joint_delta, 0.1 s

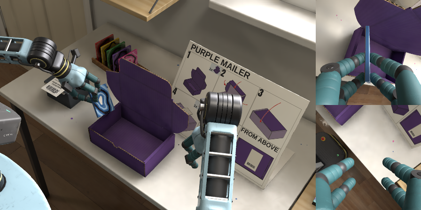R joints 138 65 -99 91 -62 109 -107, 430 -325 265, 16 20 -97, 77 -64 0, 43, tips 19 -30 131, 19 30 131, -19 30 131, -19 -30 131. L joints 139 51 -113 118 -72 62 1, 472 107 182, 45 -32 -83, 32 -81 49, 0, tips 19 6 130, 19 -10 131, -19 -8 131, -19 8 130. Torso joints 454. Base. Camera -134 -631 1061, 55 45 -70, 63 -78 0

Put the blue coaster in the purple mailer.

R500500500499500500500501t500500500i500501501m500501501r500499501 L421428540455558380536500t500473481i500540468m500539469r500463471 B500500500
